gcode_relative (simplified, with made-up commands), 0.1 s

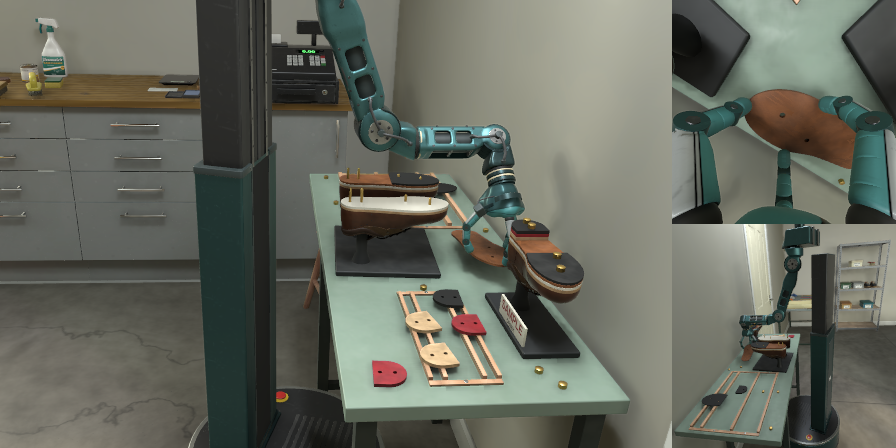R 467 65 69, 0 0 -100, -48 88 0, 89, tips 0 -51 152, 47 27 152, -46 27 153. Base. Camera 384 -1273 657, -19 90 -39, 97 22 3

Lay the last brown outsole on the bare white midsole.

G91 G1 X0.2 Y9.9 Z4.5 A0.0 B-0.1 C1.8 S74.0
